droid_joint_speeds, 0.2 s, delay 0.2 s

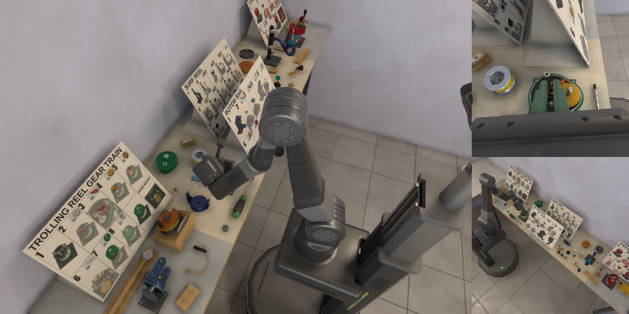R joints -10 31 115 -60 57 -41, 463 -127 919, 8 -73 -68, -99 -11 0, 8. Torso joints 394. Base. Camera 151 523 1822, 24 -59 -77, -92 -38 0

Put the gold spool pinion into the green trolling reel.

[0.01, 0.06, 0.02, -0.05, -0.04, 0.08, 1.00, 0.000, 0.000, 0.000, 0.00]
